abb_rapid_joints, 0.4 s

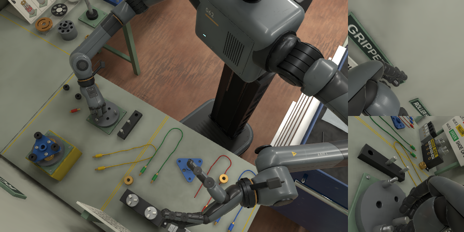R joints 15 47 -23 75 -91 60 84, 543 -251 921, 25 -3 -97, 11 99 0, 19, tips 17 29 123, 25 64 124, 6 65 125, -13 41 62. L joints -29 77 30 136 75 -9 114, 530 282 1392, 42 -90 14, -90 -38 20, 96, tips 17 13 122, 29 -106 123, 6 -107 125, -18 -107 121. Torso joints 815. Camera 598 357 2023, -24 -32 -92, -78 62 -1
T_ROB_R: MoveAbsJ [15.2,47.4,-23.1,74.7,-90.7,59.7,84.4], vmax, fine, tool0;
T_ROB_R: g_MoveTo 18.9;
T_ROB_R: Set_thumb [16.6,29.1,123.5];
T_ROB_R: Set_index [25.1,64.2,124.3];
T_ROB_R: Set_middle [5.6,64.9,124.6];
T_ROB_R: Set_ring [-13.3,41.0,62.4];
T_ROB_L: MoveAbsJ [-28.6,76.7,29.9,135.5,75.0,-9.3,113.7], vmax, fine, tool0;
T_ROB_L: g_MoveTo 96.0;
T_ROB_L: Set_thumb [16.8,12.6,122.0];
T_ROB_L: Set_index [29.1,-106.0,123.5];
T_ROB_L: Set_middle [5.6,-106.9,124.6];
T_ROB_L: Set_ring [-18.0,-107.0,121.0];
Set_torso [815.3];

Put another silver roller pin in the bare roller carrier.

T_ROB_R: MoveAbsJ [11.5,51.2,-20.9,87.6,-95.2,56.9,99.0], vmax, fine, tool0;
T_ROB_R: g_MoveTo 22.8;
T_ROB_R: Set_thumb [16.6,27.1,123.5];
T_ROB_R: Set_index [25.1,66.2,124.3];
T_ROB_R: Set_middle [5.6,66.9,124.6];
T_ROB_R: Set_ring [-13.3,40.4,65.9];
T_ROB_L: MoveAbsJ [-29.0,76.6,30.0,135.6,75.3,-9.1,113.4], vmax, fine, tool0;
Set_torso [816.8];
